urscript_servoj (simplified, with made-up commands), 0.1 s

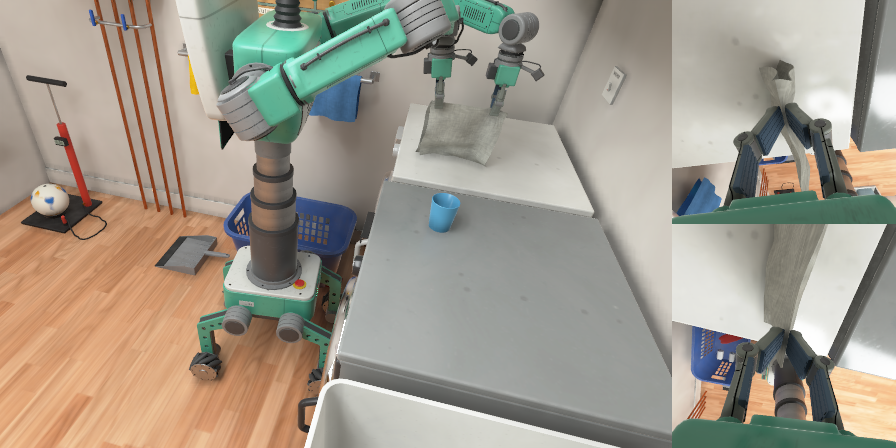R joints 122 -8 72 79 -62 -76 83, 462 112 1024, 16 -1 -99, -6 -100 0, 4. L joints 116 9 64 63 -58 -84 42, 616 101 1025, 1 0 -100, -7 -100 0, 4. Torso joints 264. Base. Camera 256 -1084 1455, -4 80 -60, 99 10 7
right: servoj([2.1372, -0.1442, 1.2580, 1.3749, -1.0902, -1.3223, 1.4535])
right: rq_move(247)
left: servoj([2.0210, 0.1649, 1.1176, 1.0929, -1.0188, -1.4619, 0.7328])
left: rq_move(247)
set_torso([0.264])
set_base([0.000, 0.000, 0.0000])

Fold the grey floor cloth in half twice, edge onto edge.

right: servoj([2.1326, -0.0608, 1.2250, 1.5065, -1.1233, -1.2698, 1.4852])
right: rq_move(255)
left: servoj([1.9878, 0.1026, 1.1172, 1.0722, -1.0230, -1.4281, 0.7723])
left: rq_move(255)
set_base([0.000, 0.000, 0.0002])
